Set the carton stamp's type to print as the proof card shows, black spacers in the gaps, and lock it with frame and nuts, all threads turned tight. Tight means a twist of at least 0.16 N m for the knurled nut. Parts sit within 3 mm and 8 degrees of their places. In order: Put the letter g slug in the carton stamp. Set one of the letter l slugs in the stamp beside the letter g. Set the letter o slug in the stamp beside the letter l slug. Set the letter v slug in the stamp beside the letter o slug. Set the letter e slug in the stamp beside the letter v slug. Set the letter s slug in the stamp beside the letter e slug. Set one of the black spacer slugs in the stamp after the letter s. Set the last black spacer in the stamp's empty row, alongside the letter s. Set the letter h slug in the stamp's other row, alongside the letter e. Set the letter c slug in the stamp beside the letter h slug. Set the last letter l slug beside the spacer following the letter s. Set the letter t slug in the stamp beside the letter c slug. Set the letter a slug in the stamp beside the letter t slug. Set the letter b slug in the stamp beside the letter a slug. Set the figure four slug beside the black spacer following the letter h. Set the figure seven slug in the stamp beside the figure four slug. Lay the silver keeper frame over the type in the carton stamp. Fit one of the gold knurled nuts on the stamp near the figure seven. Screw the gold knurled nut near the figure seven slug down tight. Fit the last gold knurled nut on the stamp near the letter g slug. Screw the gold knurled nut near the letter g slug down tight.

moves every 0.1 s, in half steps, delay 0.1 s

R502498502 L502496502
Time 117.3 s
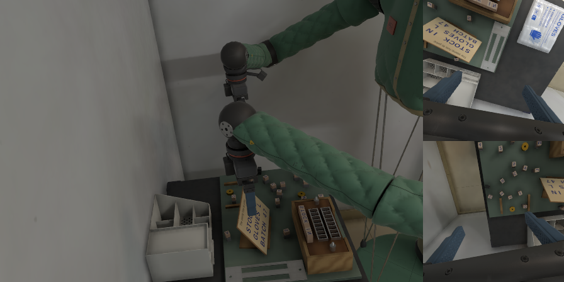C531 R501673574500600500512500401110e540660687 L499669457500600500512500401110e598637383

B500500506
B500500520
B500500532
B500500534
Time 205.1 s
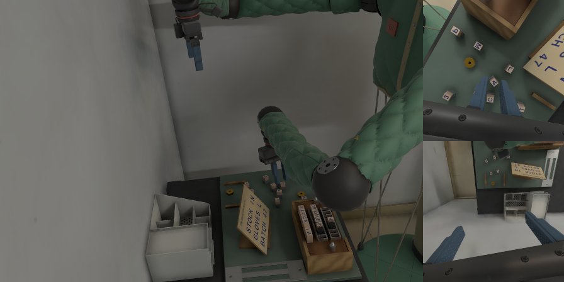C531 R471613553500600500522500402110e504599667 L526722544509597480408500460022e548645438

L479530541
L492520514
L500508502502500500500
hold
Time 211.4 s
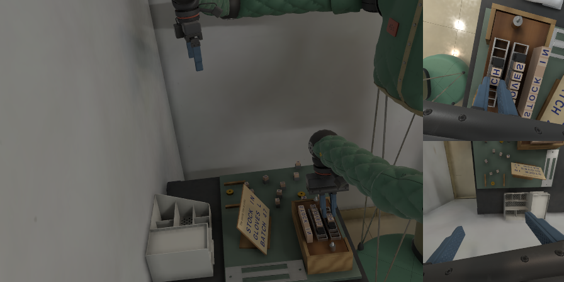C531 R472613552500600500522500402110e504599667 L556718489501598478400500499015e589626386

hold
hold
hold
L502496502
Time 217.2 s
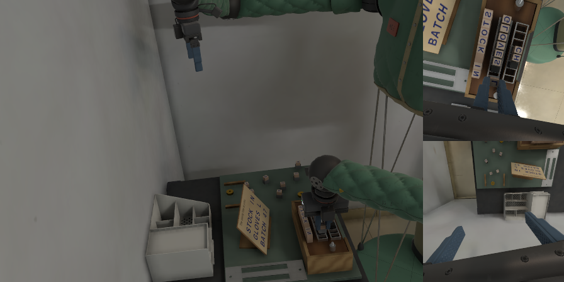C531 R471613552500600500522500402110e504599667 L548710470500598522600500502015e636632371

hold
L502496504
L502496506
hold
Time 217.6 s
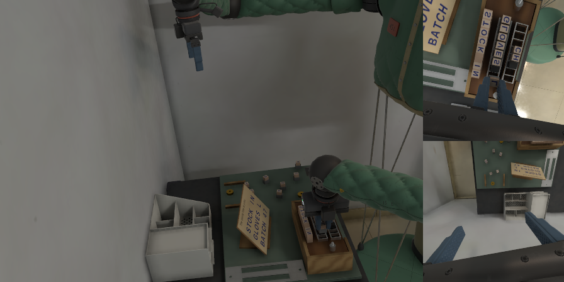C531 R472613552500600500522500402110e504599667 L548710470500598522600500502015e636632371

hold
hold
L500508502500502500500
L500518504
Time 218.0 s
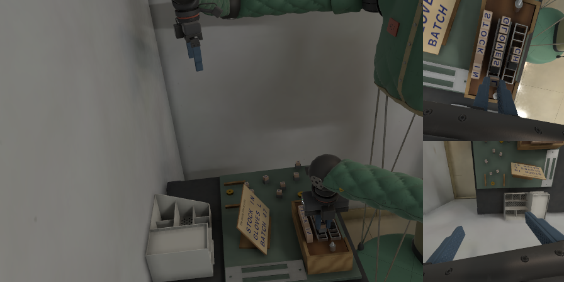C531 R472613552500600500522500402110e504599667 L548711471500598522600500501015e635632371

L500520504500502500500
L500518502
L500514502
L502512502
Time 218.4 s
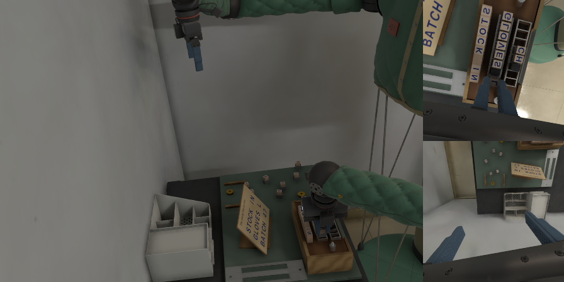C531 R472613552500600500522500402110e504599667 L548715471500598522600499500015e635634372

L502512502
L500512502
hold
hold
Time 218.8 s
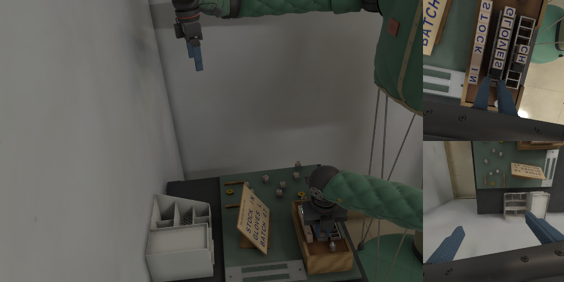C531 R472613552500600500522500402110e504599667 L548718471500598522600499500015e635636372

L500500502500500500510
hold
hold
hold
L500494502
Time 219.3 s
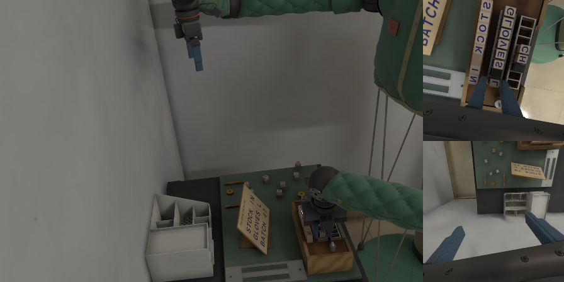C531 R472613552500600500522500402110e504599667 L547719471501598522600499500025e635636372

L502478502
L500462506
L493446520
L481440539498506500500
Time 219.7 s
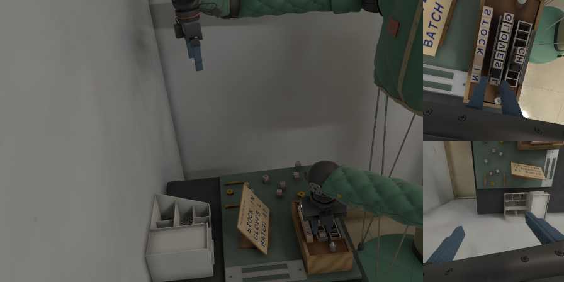C531 R472613552500600500522500402110e504599667 L547713471500598522600499500025e635635372

L460464571498520500500e411528529
L447496600500534500500e377548552
L439512612500544500500e366556566
L439516612500552500500e366552576
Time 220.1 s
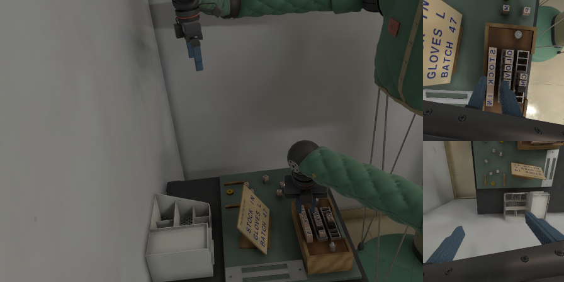C531 R471613552500600500522500402110e504599667 L538708488504598521598499482025e618640378

L443516610500554500500e370544584
L445514606500552502500e379536588
L445516608500552502500e381530594
L443516606500550500500e385522599
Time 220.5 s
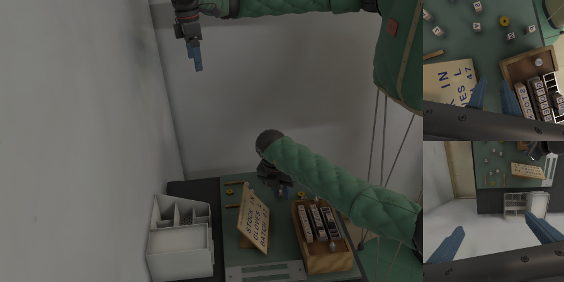C531 R472613552500600500522500402110e504599667 L523713515513598517580500440025e584650400

L441516606500552500500
L443516604500552502500
L441516606500552502500
L443520604500550502500e411504619
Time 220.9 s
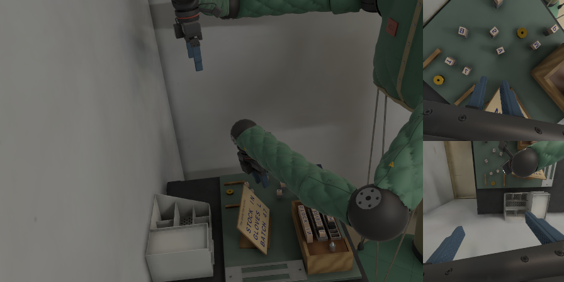C531 R471613553500600500522500402110e504599667 L509717539519598510550499414025e562653424

L447530598502542502500e425506614
L454536577500528500500e447510598
L473538547500514500500
L491532518500506502500
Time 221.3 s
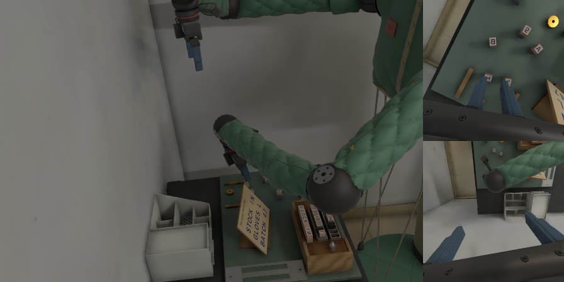C531 R471613553500600500522500402110e504599667 L499725556522597506528499404025e550655444

L500518502
hold
hold
hold
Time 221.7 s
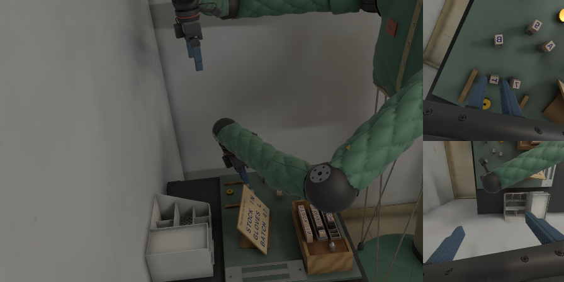C531 R472613553500600500522500402110e504599667 L499728557521598506528499404025e550656446

hold
hold
L502498496
L502498494
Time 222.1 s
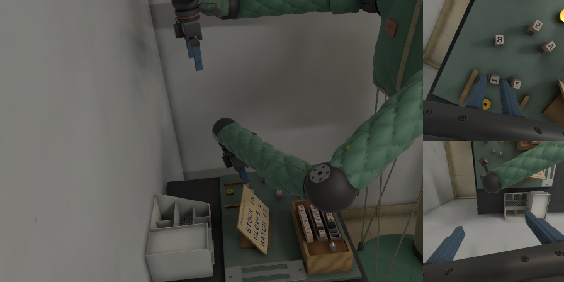C531 R471613553500600500522500402110e504599667 L499728557521598506528499404025e550656445

hold
L502496498
hold
hold
L504508498
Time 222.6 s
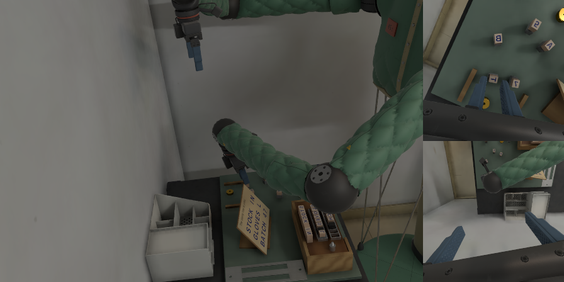C531 R471613553500600500522500402110e504599667 L498728556521598506528500404025e550656445

L504518498502500500500
L504522498
L502520498500500502485
L502512500
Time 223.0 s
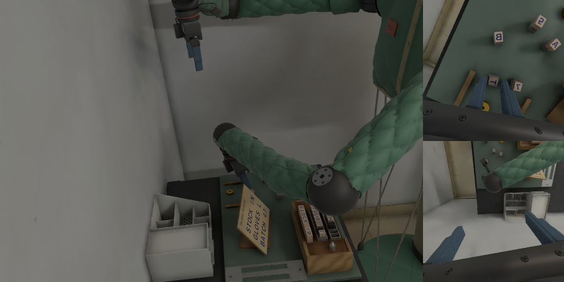C531 R471613553500600500522500402110e504599667 L499733556521598506528500404025e551658445

L502502500500500500500
hold
hold
hold
L502494498
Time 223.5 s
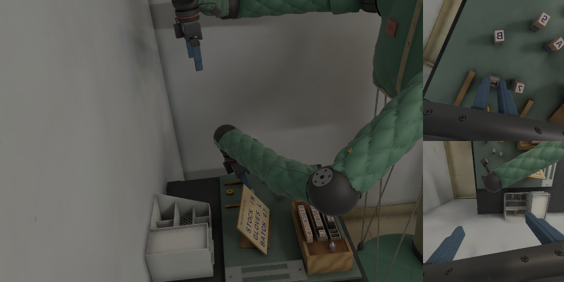C531 R471613553500600500522500402110e504599667 L499734556521598506528500404015e551659446

L502482498
L506466496500504500500
L521444477500516500500e495470478
L541430457500530500500e501458456
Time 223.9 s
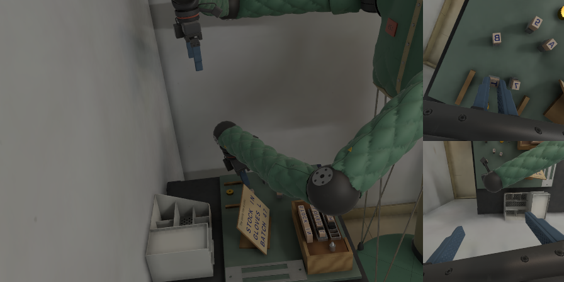C531 R471613553500600500522500402110e504599667 L501727554521598505523500403015e551655443

L562436432500552500500e508454440
L578452418500570498500e516454432
L583464410500578498500e522454429
L583470408498580500500e528454427
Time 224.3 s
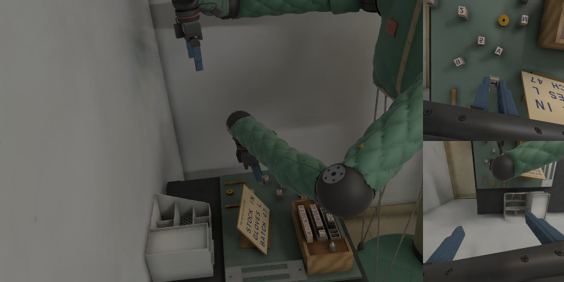C531 R472613553500600500522500402110e504599667 L513717540521598497483501401015e553647431

L583474408498582500500e532452427
L583472410498582498500e536450429
L583474408498582498500e544448425
L583476410500580498500e550448427
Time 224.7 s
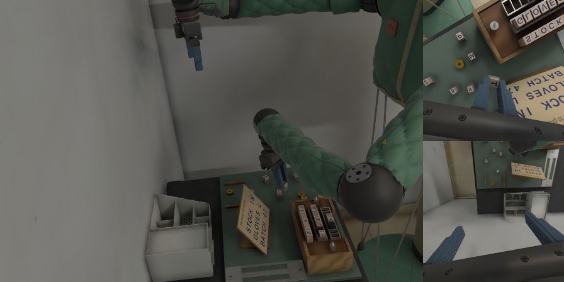C531 R471613553500600500522500402110e504599667 L533711518513598484424499435015e564633409

L581476410500580498500e556446426
L581478410498578498500
L578488416498564500500
L570498426500548500500
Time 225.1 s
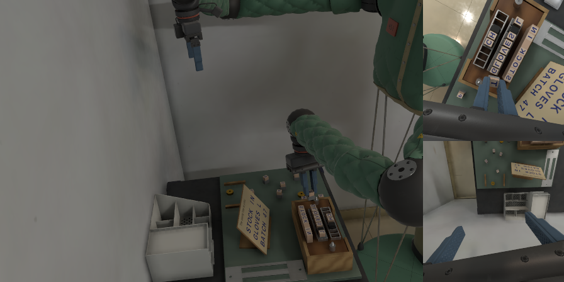C531 R472613552500600500522500402110e504599667 L550707499503598479401499485015e578622393

L547512453500528498500
L521520479
L506514496498502500500
L502504500
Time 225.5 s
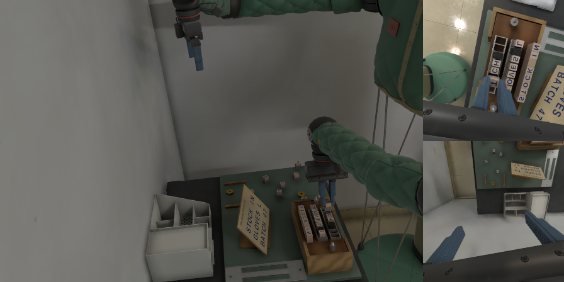C531 R472613552500600500522500402110e504599667 L556710492500598479400500498015e586622387

hold
hold
L504498502
hold
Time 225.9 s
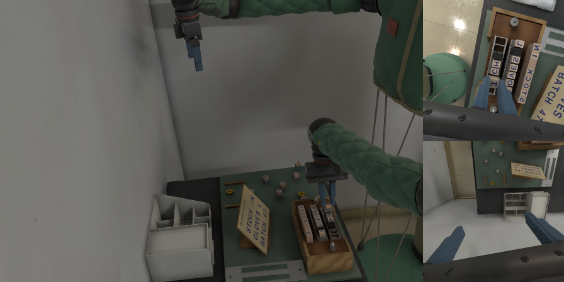C531 R471613552500600500522500402110e504599667 L556710492500598478400500498015e586622387

L502498504
L502500506
hold
hold
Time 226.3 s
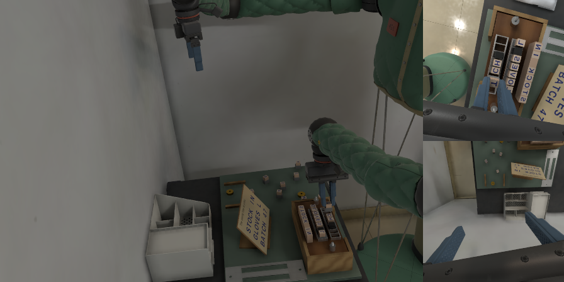C531 R471613552500600500522500402110e504599667 L557711493500598478400500498015e586622388

hold
L502506500
L502514498
L502518498
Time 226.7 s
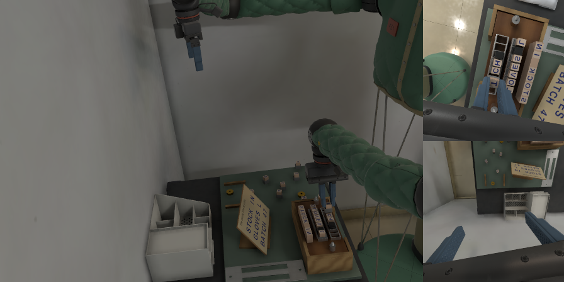C531 R472613552500600500522500402110e504599667 L557712492500598478400500498015e586623388

L500518500
L500516502e492504506
L502514502
L500512502
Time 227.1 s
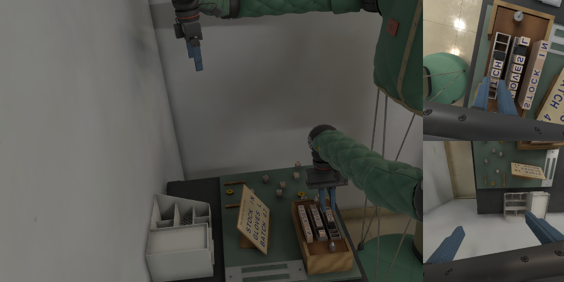C531 R472613552500600500522500402110e504599667 L556716492500598478400500498015e586624388

L500510502
L500506502
hold
hold
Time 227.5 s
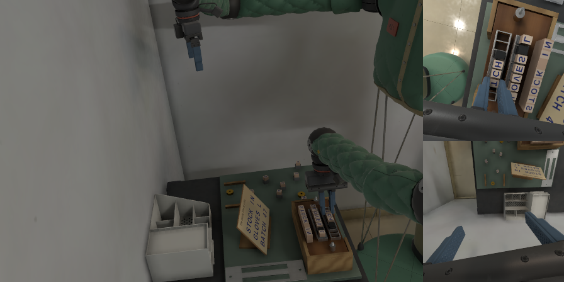C531 R472613552500600500522500402110e504599667 L556718492501598478400500498015e585626389

L502498500500500500510
hold
hold
hold
L502496502
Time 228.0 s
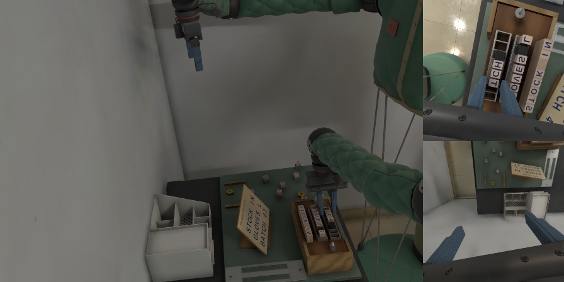C531 R471613552500600500522500402110e504599667 L556718492501598478400500498025e585626389

L502482502
L500466504500494500500
L489456520500470500500
L477454541500442500500e465508525
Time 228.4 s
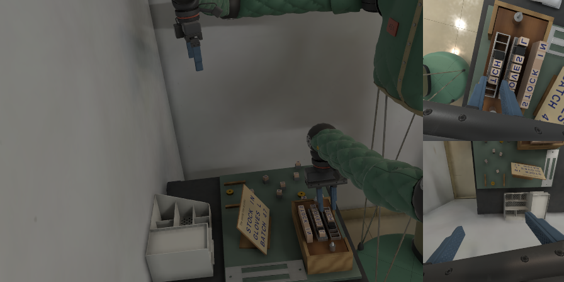C531 R472613552500600500522500402110e504599667 L556714493502598478400500493025e585624388

L472472553500420500500e461524533
L472494555500410500500e467540537
L472506557500404500500e475550537
L472510557500402500500e483552535
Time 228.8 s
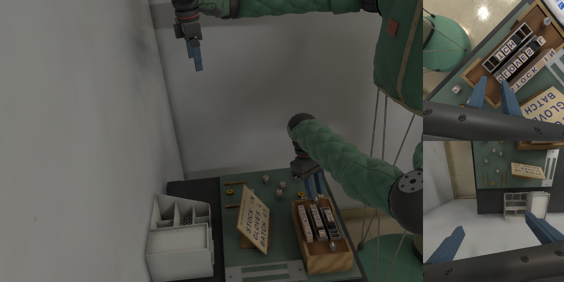C531 R471613553500600500522500402110e504599667 L548710506516598485429500429025e577632397

L474512555500404502500e489552532
L474514555500404502500e495552528
L470516555500404500500e497552528
L468516555500402500500e501552528
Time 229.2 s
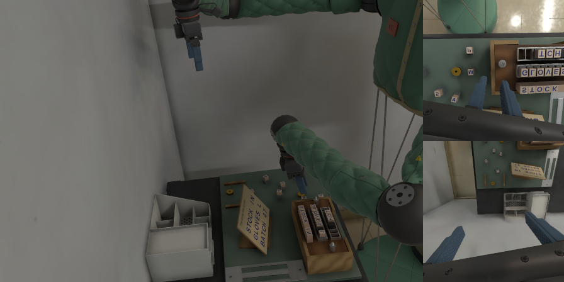C531 R472613552500600500522500402110e504599667 L542713516522598497486500401025e576640401

L468518557500402502500e503552528
L466518557500402502500e505554528
L466520555500402502500e507556530
L467522551500404502500e509556530
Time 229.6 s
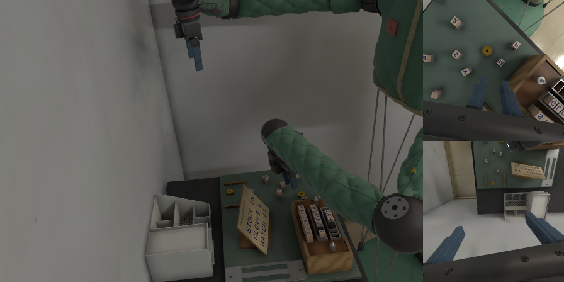C531 R471613553500600500522500402110e504599667 L534717529518598512557499418025e576652407

L465530551500410502500e509558536
L467538549502420502500e507558540
L479538531502452502500
L492532514500480502500
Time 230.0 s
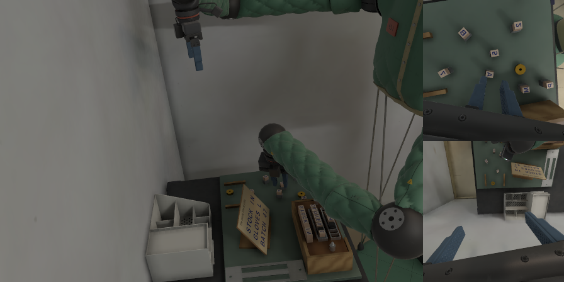C531 R471613553500600500522500402110e504599667 L527726540507598521595500469025e579666416

L498516504
hold
hold
L502498498500500500500
hold
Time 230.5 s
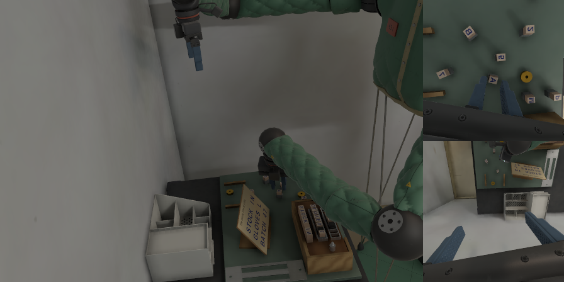C531 R472613553500600500522500402110e504599667 L526728541506598521596500472025e579667417

L502504500500502500500
L504514500500506500500
L504520498500506500500
L502522498
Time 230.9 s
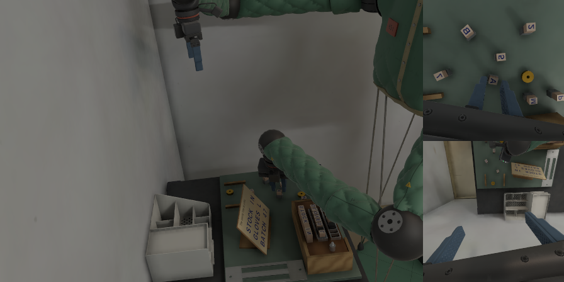C531 R471613553500600500522500402110e504599667 L526731541507598521595500469025e579668417

L502518500500500500485
hold
hold
hold
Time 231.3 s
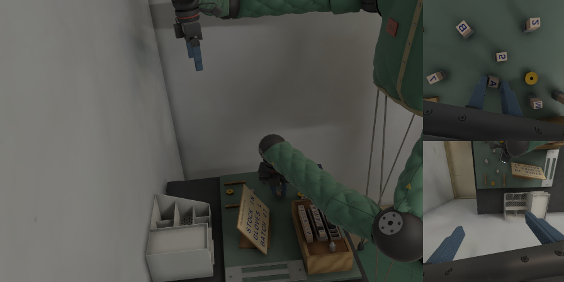C531 R471613553500600500522500402110e504599667 L526734541507598520595500469016e580669418

hold
hold
L502490498
L502474498
L506456494502518500500
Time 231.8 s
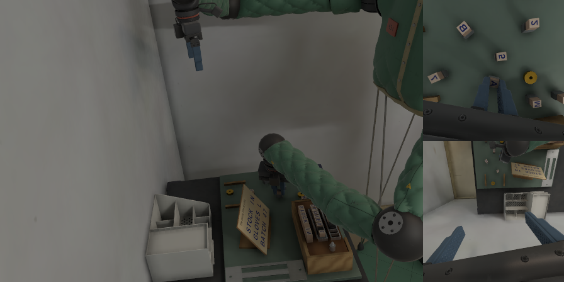C531 R471613553500600500522500402110e504599667 L526733540507598520595500469015e580669418

L514438486500548500500e472452485
L521434473500570500500e465436481
L529440465500586500500e467436481
L535454459500592498500e475444481
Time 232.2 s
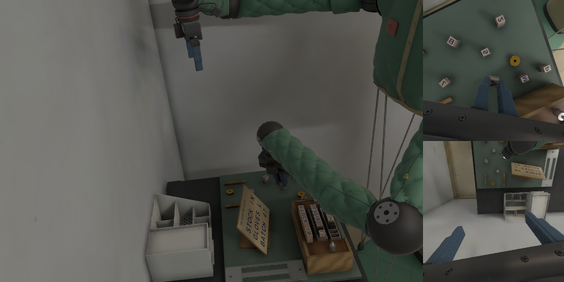C531 R471613553500600500522500402110e504599667 L530719535515598515569501428015e574656413

L537462455500596498500e477444483
L537468449500596500500e483446482
L538474447498594500500e489450480
L540478445498596500500e493452480
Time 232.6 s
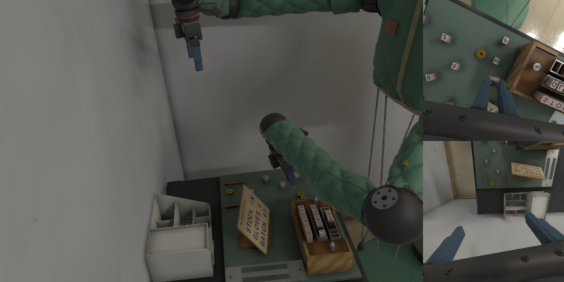C531 R471613553500600500522500402110e504599667 L538712525521598501503500400015e571644407

L538480445500596500500e497452478
L536482445500594498500e499452476
L536482445498594500500e503452476
L536484447498594500500e509454474
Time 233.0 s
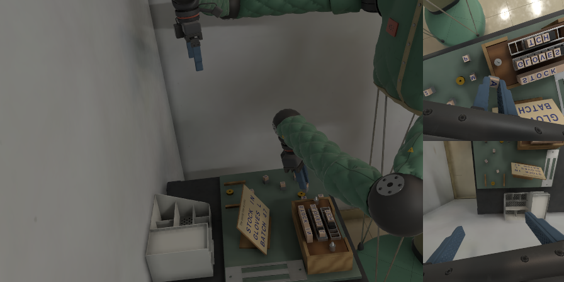C531 R471613553500600500522500402110e504599667 L546708512516598486436500423015e572633401

L534486447500596500500e515452470
L536492445500592500500e525454463
L538498445498584500500e531460465
L533506455498564500500
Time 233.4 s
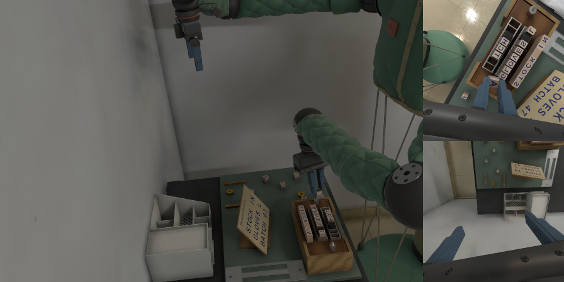C531 R472613553500600500522500402110e504599667 L553707502505598479403500474015e576625395

L521516471500534498500
L510518488500512498500
L504508496500504500500
hold
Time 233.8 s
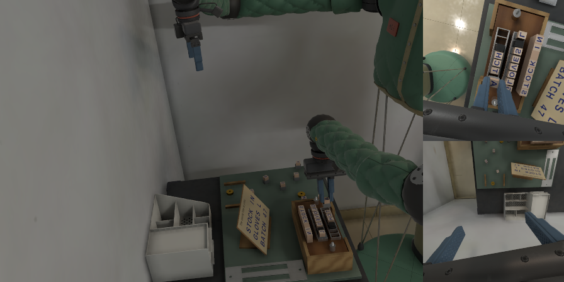C531 R471613552500600500522500402110e504599667 L556710496500598478400500498015e582622390

L502498502
hold
L504504502
L504512500
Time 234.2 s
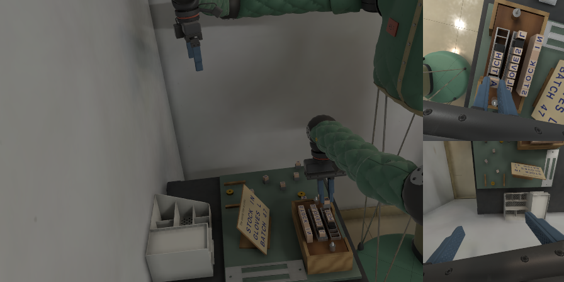C531 R472613552500600500522500402110e504599667 L556711496500598478400500498015e582623390

L502518500
L502520500
L502518502
L500514502
